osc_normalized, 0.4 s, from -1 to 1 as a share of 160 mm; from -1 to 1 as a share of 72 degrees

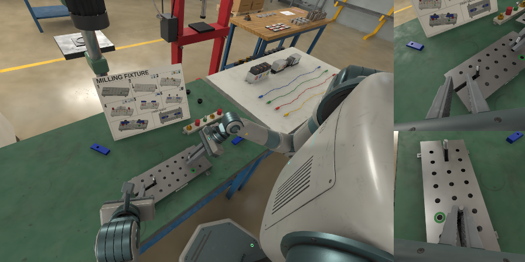R 423 -126 913, 38 49 -78, 79 -62 0, 9. L 480 113 992, 48 -54 -69, -75 -66 0, 28. Camera 220 255 1603, 29 -60 -75, -84 -54 10

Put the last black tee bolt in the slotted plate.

[0.000, 0.000, 0.000, -0.003, 0.003, 0.000, 0.57, 0.000, 0.000, 0.000, 0.000, 0.000, 0.000, 0.56]
